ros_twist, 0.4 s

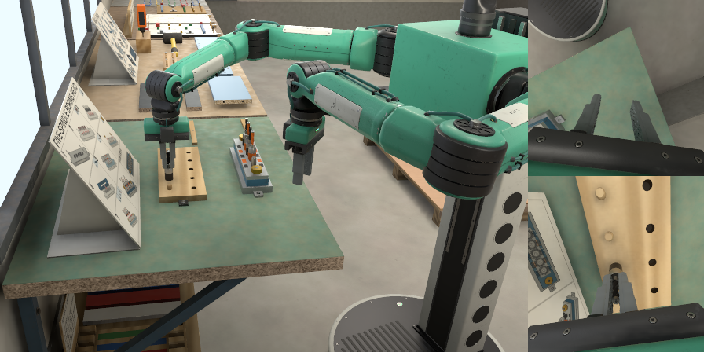R 702 -319 67, 0 0 -100, -97 24 0, 9. L 502 36 167, 0 0 -100, 76 65 1, 42. Base. Camera 1015 911 675, -39 -80 -46, -91 42 4

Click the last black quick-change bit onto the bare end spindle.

right_twist: {linear: {x: -0.026, y: 0.008, z: 0.065}, angular: {x: 0.00, y: 0.00, z: 0.00}}
right_gripper: {position: 0.000}
left_twist: {linear: {x: 0.000, y: 0.000, z: 0.000}, angular: {x: 0.00, y: 0.00, z: 0.00}}
left_gripper: {position: 0.042}
cmd_vel: {linear: {x: 0.000, y: 0.000}, angular: {z: 0.000}}
